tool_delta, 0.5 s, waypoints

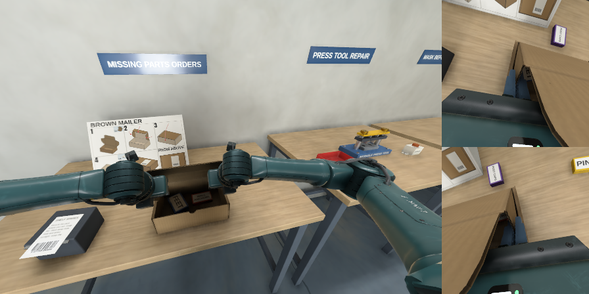R 5 361 388, -14 80 59, 98 3 20, 3. L -210 357 338, -14 80 59, 97 -2 25, 3. Base. Camera 488, 0 48 88, 100 0 0

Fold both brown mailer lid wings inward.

R485503510500500498501 L487498509501500502502 B500500500
